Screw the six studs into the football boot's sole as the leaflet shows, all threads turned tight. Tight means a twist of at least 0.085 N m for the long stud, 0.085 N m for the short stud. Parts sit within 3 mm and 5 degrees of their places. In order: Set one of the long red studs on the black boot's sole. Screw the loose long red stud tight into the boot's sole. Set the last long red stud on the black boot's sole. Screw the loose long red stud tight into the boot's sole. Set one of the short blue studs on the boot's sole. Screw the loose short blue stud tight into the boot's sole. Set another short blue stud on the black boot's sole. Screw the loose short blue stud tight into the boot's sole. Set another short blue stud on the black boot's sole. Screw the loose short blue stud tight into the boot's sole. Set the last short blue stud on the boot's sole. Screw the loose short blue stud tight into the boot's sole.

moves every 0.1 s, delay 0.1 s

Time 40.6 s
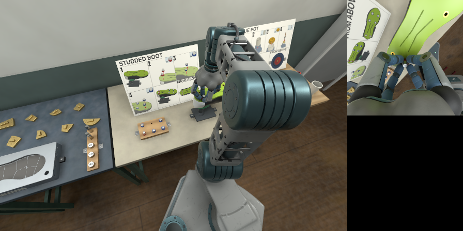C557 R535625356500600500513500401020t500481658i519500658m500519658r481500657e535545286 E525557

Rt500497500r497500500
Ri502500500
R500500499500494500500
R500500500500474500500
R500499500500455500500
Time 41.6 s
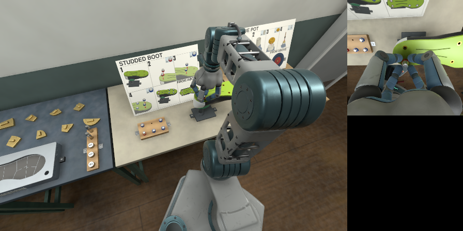C557 R535625356501600500598500483025t500478658i522500658m500522658r478500657e541545286 E525557

R500500500500443501500
R500500500500443500500
R500500500500443500500
R500500500500443500500
R501500500500443500500
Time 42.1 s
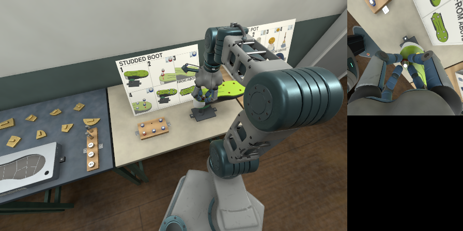C557 R534625356500600500573500568026t500478658i522500658m500522658r478500657e547545286 E525557

R500500500500442500500
R500500500499442500500
R500500500499443500500
R500500500500443500500
R500499500500443500500
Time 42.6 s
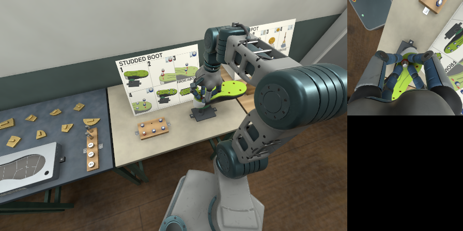C557 R534625356500600500478500598026t500478658i522500658m500522658r478500657e552545288 E525557

R500499500500443500500
R500500500500443500500
R501500500500443500500
R501500500500443500500
R500500500500442500500
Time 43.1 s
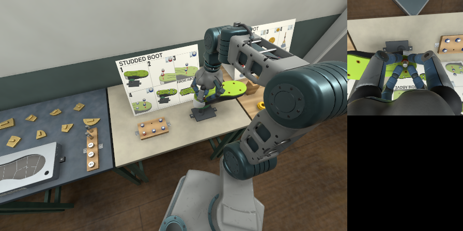C557 R535625356500600500405500531026t500478658i522500658m500522658r478500657e557545289 E525557

R500500500500442500500
R500500500500443500500
R500500500500443500500
R500500499500443500500
R500500499500443500500
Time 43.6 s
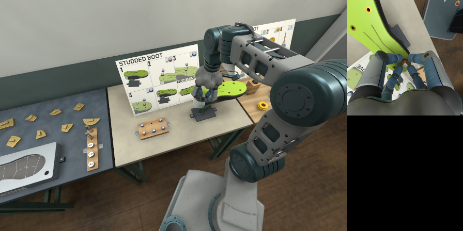C557 R535625356500600500425500434026t500478658i522500658m500522658r478500657e561546290 E525557

R500500500500443500500
R500500500500443500500
R500500500500447500500t500505500i495500500m500494500r505500500
R500500500500462500500
R501500500500479500500t500505500i495500500m500494500
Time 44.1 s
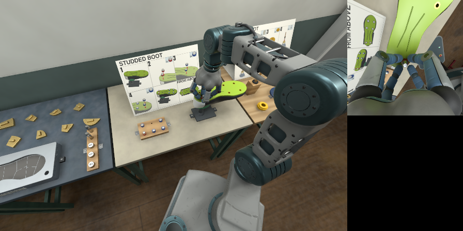C557 R534625356500600500511500401017t500482658i519500658m500518658r481500657e563546291 E525557

Rt500505500i494500500m500494500r505500500
R500500500t500502499i498500499m500497499r501500499
R500500500500500500500t500504498i494500497m500493496r506500497
Rt500505496i492500495m500491494r508500495
Rt500505497m500491495r508500496
R500500500500514500500r507500497
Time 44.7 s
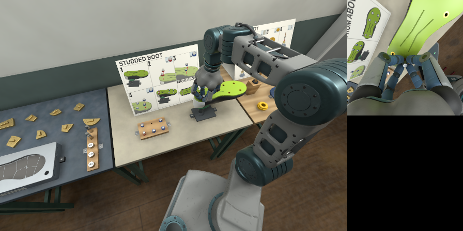C557 R535625356500600500515500401014t500483657i517500657m500517658r483500657e563546291 E525557

R500500500500537500500
R500500500500552500500i493500497
R500500500500557500500
R500500500500558500500
R500500500500558500500
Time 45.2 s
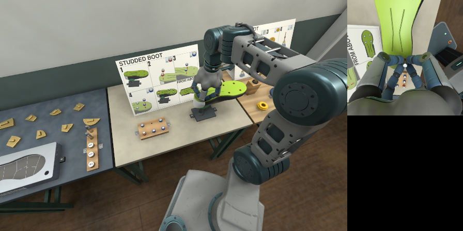C557 R535625356500600500443500418014t500483657i517500657m500516657r483500657e561546291 E525557

R500500500500557500500
R500500500500557500500
R500500500500558500500
R500500500500558500500
R500500500500557500500
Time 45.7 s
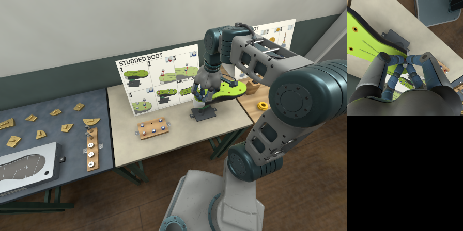C557 R534625356500600500400500507014t500483657i517500657m500516657r483500657e558545289 E525557

R500500500499557500500
R500500500499557500500
R500500500500557500500
R500499500500558500500
R500500500500558500500
